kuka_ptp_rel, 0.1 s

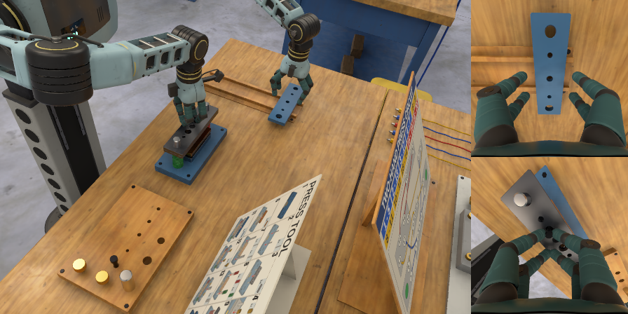R joints 102 15 -107 100 -81 74 -62, 408 9 117, -1 0 -100, 81 -58 -1, 7, tips 19 -12 130, 19 11 130, -19 7 130, -19 -4 131. L joints 90 40 -107 61 -82 74 21, 587 314 63, 0 0 -100, 100 1 0, 66, tips 19 41 131, 19 -41 131, -19 -41 131, -19 41 131. Torso joints 743. Camera 791 -629 803, -24 62 -74, 90 43 7

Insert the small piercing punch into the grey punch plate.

R: GRIP(0.0)
R: SET_thumb({thumb_x 0.0, thumb_y -3.0, thumb_z 1.0})
R: SET_index({index_x 0.0, index_y 5.0, index_z 2.0})
R: SET_middle({middle_x 0.0, middle_y 5.0, middle_z 2.0})
R: SET_ring({ring_x 0.0, ring_y -5.0, ring_z 2.5})
L: GRIP(66.3)
